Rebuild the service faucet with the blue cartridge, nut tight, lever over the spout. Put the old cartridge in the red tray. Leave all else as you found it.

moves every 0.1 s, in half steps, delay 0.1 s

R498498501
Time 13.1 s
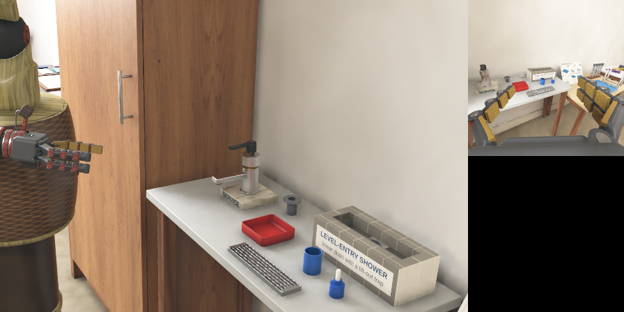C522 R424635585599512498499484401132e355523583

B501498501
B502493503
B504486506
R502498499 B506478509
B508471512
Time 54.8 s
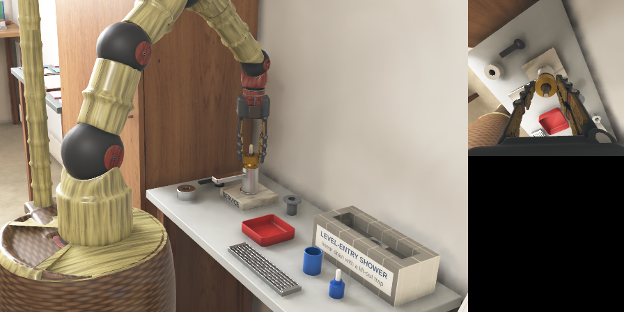C522 R518671688500600500600500506047e469542616

R499496496500400500500
R499496498500374500500
R501496498500374500500
R501496498500374500500
R501496498500372500500
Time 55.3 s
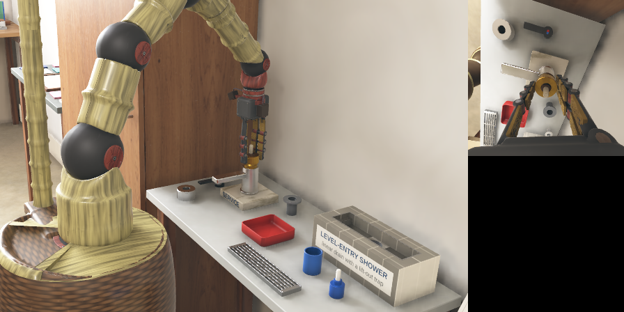C522 R518671688500600500549500587047e469542616

R501496498500372500500
R501496498500372500500
R502496499500374500500
R502496499500374500500
R502496499500372500500
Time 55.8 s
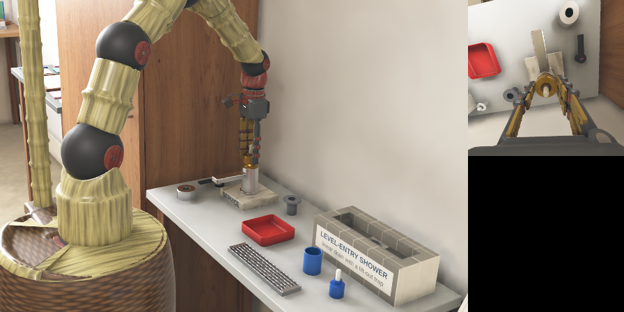C522 R518671688500600500443500582047e469542616

R502496499502372499500
R500498500502372499500
R500498500502372499500
R500496500500372500500
R500496500500374500500
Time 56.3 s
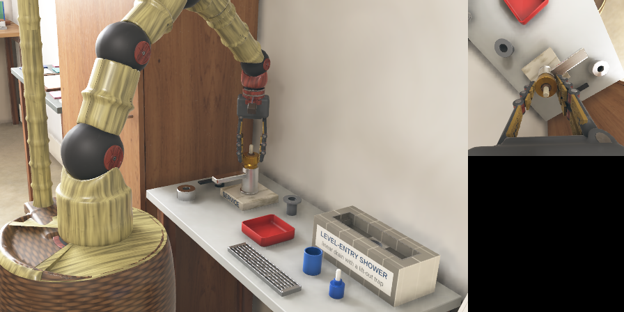C522 R518671688500600500401500483047e469542616

R500498500500374500500
R500498500501372502500
R498498501501372502500
R498496499500374500500
R498496499500374500500
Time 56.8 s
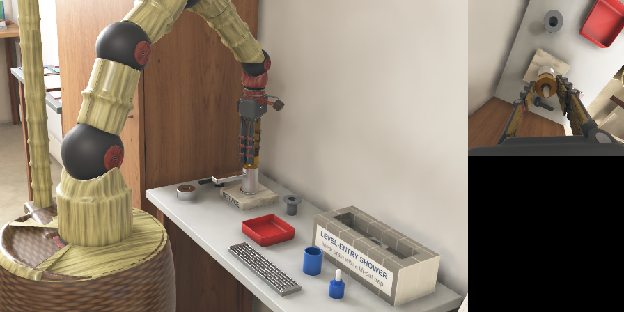C522 R519670688500600500462500408047e469543616

R498496499500372500500
R498496499500372500500
R498498499500380500510
R498498499500422500508
hold
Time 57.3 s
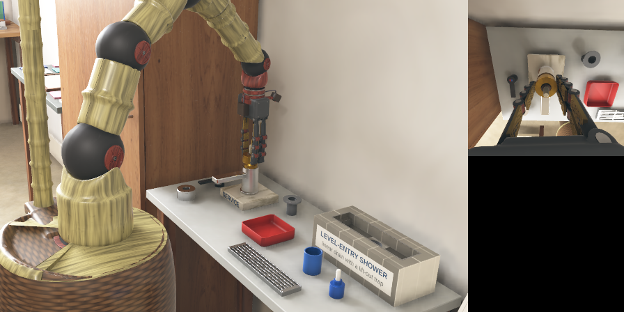C522 R518670688500600500563500422047e469543616

Re512496511
R499498496500500500500
hold
hold
hold
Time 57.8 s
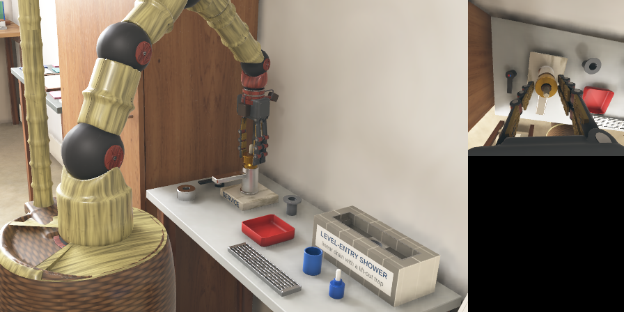C522 R518671688500600500568500426055e469542616

R499496498500508500500
R499496498500550500500
R499496498500596500500
R499496496502622499500
R499496496502628499500
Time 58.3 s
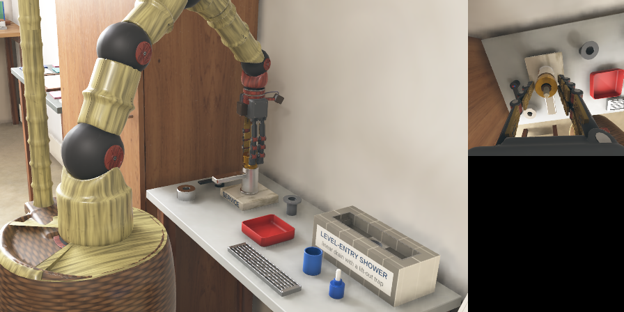C522 R518671688500600500519500402055e469542616

R499496496500628500500
R499496498500626500500
R499496498500626500500
R499496498500628500500
R499496496500628500500
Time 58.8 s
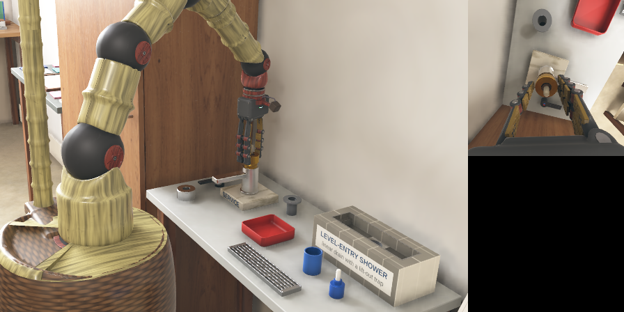C522 R518671688500600500427500432055e469542616

R499496496500626500500
R499496496500626500500
R499496498500628500500
R499496498500628500500
R499496498500628500500
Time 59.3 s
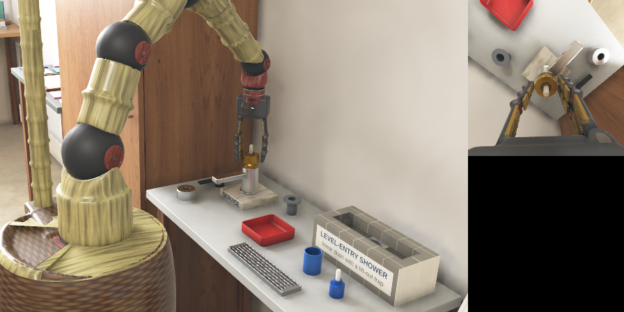C522 R518671688500600500412500547055e469542616

R499496496500626500500
R499496496500626500500
R499496496502626499500
R499496498502628499500
R499496498500628500500
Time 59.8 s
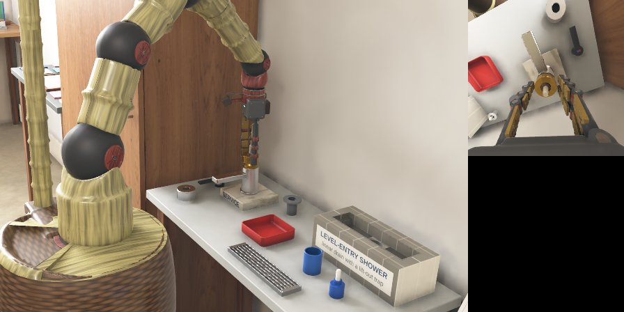C522 R518671688500600500493500600055e469542616

R499496498500628500500
R499496498500626500500
R499496496500626500500
R499496496500626500500
R499498496500620500483
